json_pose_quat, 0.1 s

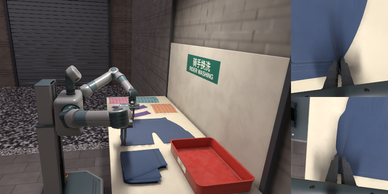R 432 -195 15, 0 1 -100, 100 0 0, 9. L 545 189 16, 0 0 -100, -100 0 0, 9. Base. Camera 304 -1551 775, 20 94 -29, 98 -19 4
{"right": {"position": [0.432, -0.195, 0.015], "rotation": [0.004, -0.707, -0.708, -0.002], "gripper": 0.009}, "left": {"position": [0.545, 0.189, 0.016], "rotation": [0.003, 0.707, -0.707, 0.000], "gripper": 0.009}, "base": [0.000, 0.000, 0.000]}

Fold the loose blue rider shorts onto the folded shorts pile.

{"right": {"position": [0.436, -0.195, 0.012], "rotation": [0.002, -0.707, -0.707, -0.002], "gripper": 0.008}, "left": {"position": [0.549, 0.191, 0.013], "rotation": [0.002, 0.708, -0.707, -0.001], "gripper": 0.008}}
